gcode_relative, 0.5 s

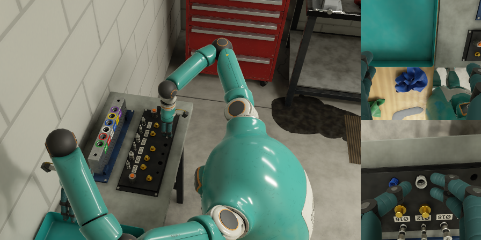R 360 -276 42, -1 1 -100, -5 100 1, 26, tips 0 -22 145, 12 21 146, -12 21 146. L 469 257 334, 0 0 -100, 0 -100 0, 126, tips 0 75 145, 12 -74 147, -12 -74 147. Base. Camera 42 757 1305, 17 -65 -74, -97 -24 -1

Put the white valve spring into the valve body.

T1 G91 G1 X0.3 Y-0.9 Z-15.0 A0.0 B0.0 C0.0 S26.0
